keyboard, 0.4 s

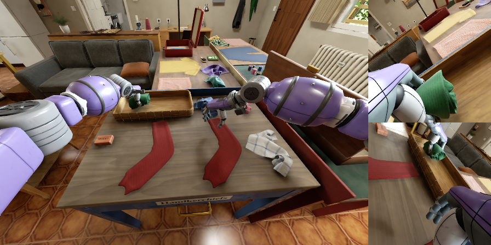R 128 389 393, 0 100 0, -77 0 64, 53, tips 15 13 124, 21 80 125, 4 81 125, -13 80 122. L -252 414 581, -1 98 17, 8 18 -98, 19, tips 15 -28 125, 21 -62 125, 4 -62 125, -12 -57 122. Base. Head -5 45. Camera 1266, 0 71 71, 100 0 0

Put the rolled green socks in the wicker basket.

R> x1 L> d1 f10 s6 k1 x3
